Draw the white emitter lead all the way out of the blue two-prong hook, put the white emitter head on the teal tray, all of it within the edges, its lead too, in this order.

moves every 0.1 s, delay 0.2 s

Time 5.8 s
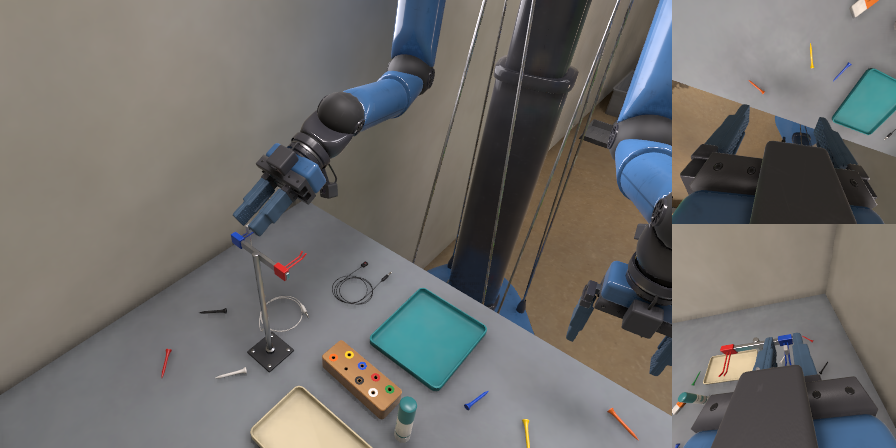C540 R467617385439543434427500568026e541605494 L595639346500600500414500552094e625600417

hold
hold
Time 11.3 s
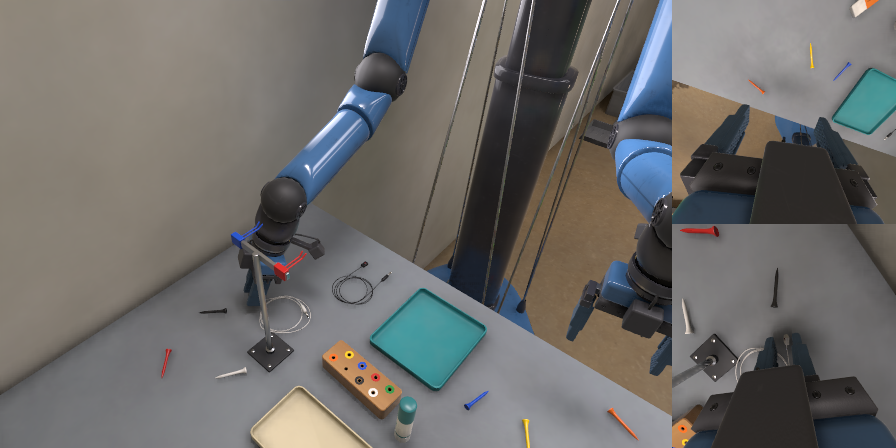C540 R462676402471595491470500595024e523597470 L595639346500600500414500552094e625600417

R514501505503500490500
R514502505503500491500
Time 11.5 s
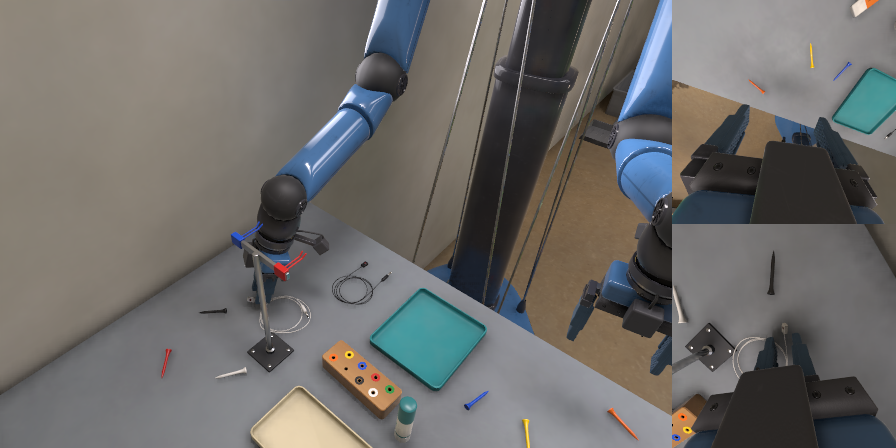C540 R466677403478597493470500595024e522596470 L595639346500600500414500552094e625600417

R513504504503500492500
R510506503502500493500
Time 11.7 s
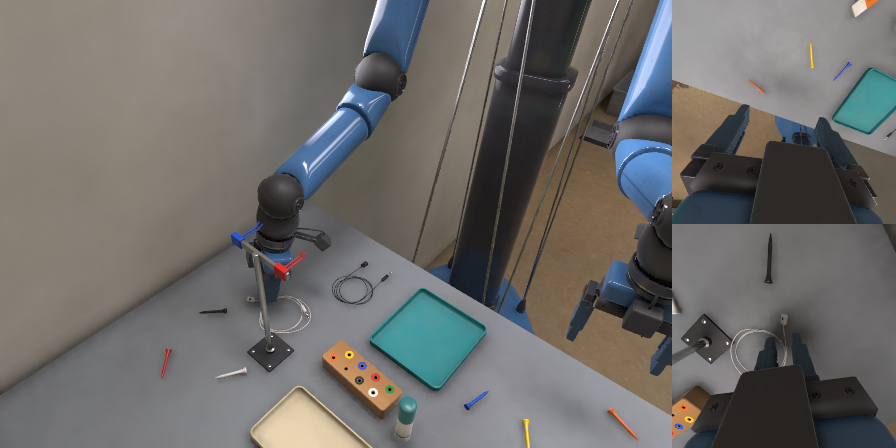C540 R469677404485599495470500595024e522596469 L595639346500600500414500552094e625600417

R505508502501500496500
R501508501
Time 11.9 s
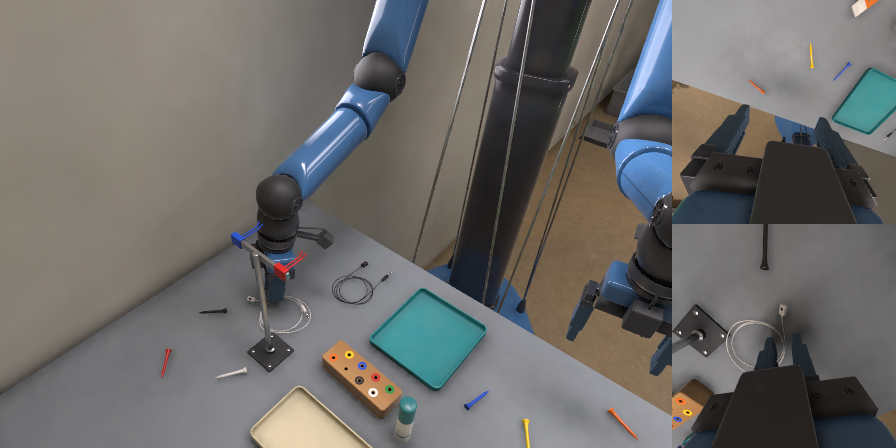C540 R471678404490599497470500595024e522596469 L595639346500600500414500552094e625600417

R500505500
hold
